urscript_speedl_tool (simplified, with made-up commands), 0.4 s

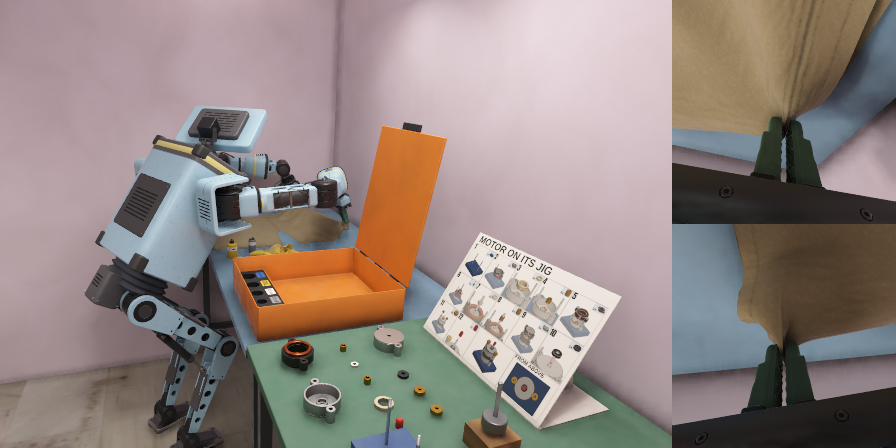R 68 562 1999, 32 93 17, -50 1 87, 6. L -163 580 2330, 38 90 19, -43 0 90, 6. Base. Camera 642, 1 28 96, 100 -5 0

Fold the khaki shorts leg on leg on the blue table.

right: speedl(in_tool([0.040, 0.011, -0.087, 0.00, -0.13, 0.04]), a=5)
right: rq_move(238)
left: speedl(in_tool([0.001, 0.002, -0.037, -0.03, -0.02, -0.03]), a=5)
left: rq_move(239)
set_base([0.000, 0.000, 0.000])
